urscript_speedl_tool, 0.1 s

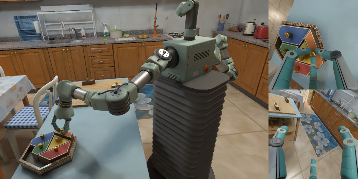R 471 372 1505, -78 40 48, 56 9 82, 142, tips 0 -82 147, 71 41 147, -71 41 147. L -396 577 739, -28 96 -5, 29 13 95, 13, tips 0 14 145, 13 -7 145, -12 -6 145. Base. Camera 665, -2 43 90, 100 4 0

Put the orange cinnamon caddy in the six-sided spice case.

speedl(in_tool([0.000, 0.000, 0.000, 0.00, 0.00, 0.00]), a=5) # right
rq_move(0) # right
set_thumb([0.000, 0.000, 0.000]) # right
set_index([0.000, 0.000, 0.000]) # right
set_middle([0.000, 0.000, 0.000]) # right
speedl(in_tool([-0.008, -0.001, 0.018, 0.00, 0.00, 0.00]), a=5) # left
rq_move(255) # left
set_thumb([0.000, 0.000, 0.000]) # left
set_index([0.000, 0.000, 0.000]) # left
set_middle([0.000, 0.000, 0.000]) # left
set_base([0.000, 0.000, 0.00])
